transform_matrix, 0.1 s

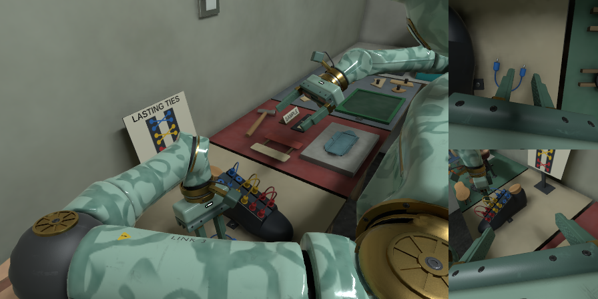R 440 -205 190, 41 75 -52, 87 -49 -2, 110. L 419 140 39, -26 4 -96, 19 98 -1, 32. Base. Camera 127 432 549, 55 -63 -55, -77 -64 -3
right matrix: 0.272 0.872 0.407 0.440 0.446 -0.489 0.750 -0.205 0.853 -0.023 -0.522 0.190; gripper: 0.110
left matrix: -0.946 0.191 -0.264 0.419 0.187 0.982 0.039 0.140 0.266 -0.012 -0.964 0.039; gripper: 0.032
base: 0.000 0.000 0.000

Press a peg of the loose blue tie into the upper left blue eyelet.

right matrix: 0.272 0.872 0.407 0.440 0.446 -0.489 0.750 -0.205 0.853 -0.022 -0.522 0.190
left matrix: -0.946 0.189 -0.264 0.420 0.186 0.982 0.036 0.140 0.266 -0.016 -0.964 0.039
